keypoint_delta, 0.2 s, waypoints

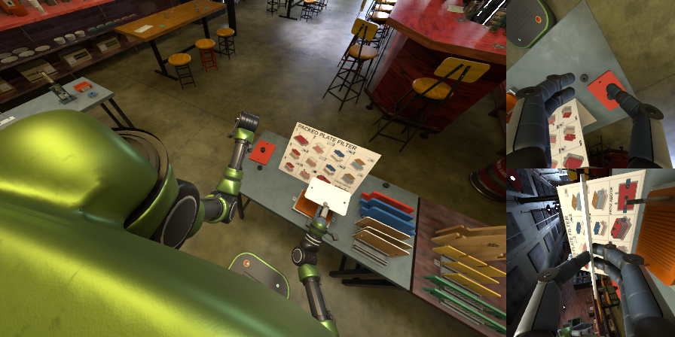R 317 718 273, 49 15 86, -7 99 -13, 0, tips 0 -6 144, 12 8 146, -12 8 146. L -43 688 592, 0 100 0, -32 0 95, 46, tips 0 32 146, 12 -31 147, -12 -31 147. Base. Camera 920, 0 84 55, 100 0 0

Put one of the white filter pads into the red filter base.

R486546510507490496507491497t500527483i500477487m500475486 L500500500498500504501500496t500500500i500500500m500500500 B500500500
